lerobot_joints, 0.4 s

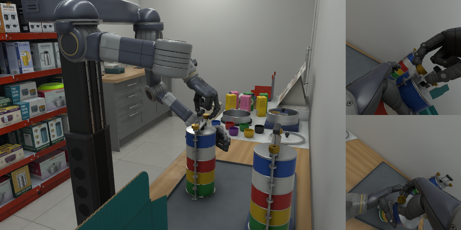R joints 1 82 -96 107 48 -97 106, 380 61 283, -5 0 -100, 100 -2 -5, 27, tips 14 26 124, 24 68 125, 6 67 125, -10 40 61, -21 39 55. L joints 104 28 -135 86 149 -35 -43, 397 17 204, 0 -100 -1, -100 0 0, 96, tips 15 23 117, 21 -117 118, 4 -118 119, -12 -118 115, -28 -114 95. Torso joints 779. Base. Camera 660 -882 575, -38 88 -29, 92 39 -2
{"right_j1.pos": 0.9, "right_j2.pos": 82.4, "right_j3.pos": -96.0, "right_j4.pos": 106.5, "right_j5.pos": 48.4, "right_j6.pos": -96.8, "right_j7.pos": 106.4, "right_grip.pos": 28, "right_thumb_x.pos": 13.6, "right_thumb_y.pos": 25.8, "right_thumb_z.pos": 124.0, "right_index_x.pos": 24.0, "right_index_y.pos": 68.4, "right_index_z.pos": 124.9, "right_middle_x.pos": 5.8, "right_middle_y.pos": 67.4, "right_middle_z.pos": 125.1, "right_ring_x.pos": -9.7, "right_ring_y.pos": 39.7, "right_ring_z.pos": 61.0, "right_little_x.pos": -21.3, "right_little_y.pos": 38.9, "right_little_z.pos": 55.0, "left_j1.pos": 103.7, "left_j2.pos": 27.8, "left_j3.pos": -134.9, "left_j4.pos": 86.1, "left_j5.pos": 148.5, "left_j6.pos": -34.6, "left_j7.pos": -43.4, "left_grip.pos": 100, "left_thumb_x.pos": 14.8, "left_thumb_y.pos": 23.4, "left_thumb_z.pos": 116.9, "left_index_x.pos": 20.7, "left_index_y.pos": -117.2, "left_index_z.pos": 117.7, "left_middle_x.pos": 4.1, "left_middle_y.pos": -117.8, "left_middle_z.pos": 118.7, "left_ring_x.pos": -12.5, "left_ring_y.pos": -117.7, "left_ring_z.pos": 115.2, "left_little_x.pos": -28.2, "left_little_y.pos": -114.4, "left_little_z.pos": 94.5, "t1.pos": 778.8, "forward.pos": 0.0, "left.pos": 0.0, "turn_left.pos": 0.0}

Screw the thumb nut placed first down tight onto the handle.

{"right_j1.pos": 2.5, "right_j2.pos": 82.8, "right_j3.pos": -96.1, "right_j4.pos": 107.7, "right_j5.pos": 48.1, "right_j6.pos": -94.3, "right_j7.pos": 102.7, "right_grip.pos": 29, "right_thumb_x.pos": 14.1, "right_thumb_y.pos": 25.6, "right_thumb_z.pos": 124.0, "right_index_x.pos": 24.0, "right_index_y.pos": 68.8, "right_index_z.pos": 124.9, "right_middle_x.pos": 6.2, "right_middle_y.pos": 69.7, "right_middle_z.pos": 125.3, "right_ring_x.pos": -9.7, "right_ring_y.pos": 40.5, "right_ring_z.pos": 65.9, "right_little_x.pos": -21.3, "right_little_y.pos": 39.6, "right_little_z.pos": 58.8, "left_j1.pos": 103.7, "left_j2.pos": 27.8, "left_j3.pos": -135.0, "left_j4.pos": 86.1, "left_j5.pos": 148.5, "left_j6.pos": -34.5, "left_j7.pos": -43.4, "left_grip.pos": 100, "left_thumb_x.pos": 14.9, "left_thumb_y.pos": 23.3, "left_thumb_z.pos": 116.9, "left_index_x.pos": 20.7, "left_index_y.pos": -117.7, "left_index_z.pos": 117.3, "left_middle_x.pos": 4.2, "left_middle_y.pos": -118.0, "left_middle_z.pos": 118.7, "left_ring_x.pos": -12.5, "left_ring_y.pos": -117.7, "left_ring_z.pos": 115.2, "left_little_x.pos": -28.3, "left_little_y.pos": -114.8, "left_little_z.pos": 94.1, "t1.pos": 778.9, "forward.pos": 0.1, "left.pos": -0.1, "turn_left.pos": 0.0}
